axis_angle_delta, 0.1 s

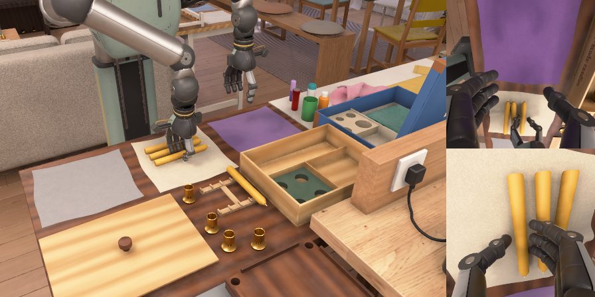R 478 -58 824, -17 0 -99, -98 3 17, 27, tips 0 -23 145, 23 22 146, 0 21 147, -23 21 146. L 460 175 955, 0 -1 -100, 100 -6 0, 70, tips 0 45 145, 23 -42 147, 0 -42 147, -23 -42 147. Base. Camera 1393 -515 1505, -70 46 -55, 55 83 0

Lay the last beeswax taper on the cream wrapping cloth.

right position: 0.0 0.0 0.2; gripper: 2.7; thumb: 0.0 0.1 0.0; index: 0.0 -0.1 0.0; middle: 0.0 0.0 0.0; ring: 0.0 0.0 0.0
left position: 0.0 0.0 0.0; rotation: 1.00 0.02 0.02 0.1; gripper: 7.0; thumb: 0.0 0.0 0.0; index: 0.0 0.0 0.0; middle: 0.0 0.0 0.0; ring: 0.0 0.0 0.0
